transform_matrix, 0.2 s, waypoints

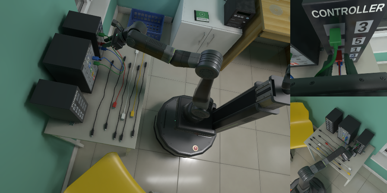R 718 -169 922, 77 1 -64, 1 -100 0, 27. Base. Camera 486 435 1754, -4 -37 -93, -98 -17 11
matrix: 0.642 0.012 0.767 0.718 0.008 -1.000 0.009 -0.169 0.767 0.000 -0.642 0.922; gripper: 0.027
base: 0.000 0.000 0.000

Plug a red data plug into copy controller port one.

matrix: 0.639 0.013 0.769 0.683 0.003 -1.000 0.014 -0.169 0.769 -0.006 -0.639 0.938; gripper: 0.030
